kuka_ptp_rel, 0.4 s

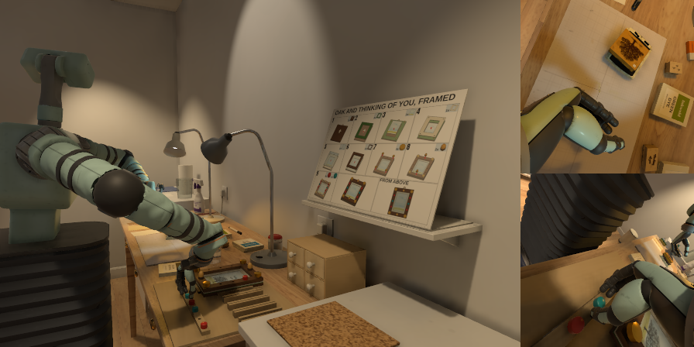R joints 47 70 -72 94 136 -67 -78, 374 -276 31, -1 0 -100, -34 94 1, 26, tips 12 20 105, 18 58 105, 4 59 105. L joints 62 67 -87 128 54 -88 -86, 447 241 112, 90 -15 -42, 33 -41 85, 13, tips 10 -16 105, 17 -43 105, 3 -42 105. Torso joints 270. Base. Camera 198 -1168 445, 41 91 -9, 91 -41 -1

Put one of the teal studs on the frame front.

R: PTP_REL {A1 -0.01, A2 -0.05, A3 -0.01, A4 -0.04, A5 -0.03, A6 0.02, A7 -0.02}
R: GRIP(10.8)
R: SET_thumb({thumb_x 0.1, thumb_y 5.7, thumb_z 0.1})
R: SET_index({index_x 0.0, index_y -6.0, index_z 0.1})
R: SET_middle({middle_x 0.0, middle_y -7.1, middle_z 0.3})
L: GRIP(13.2)
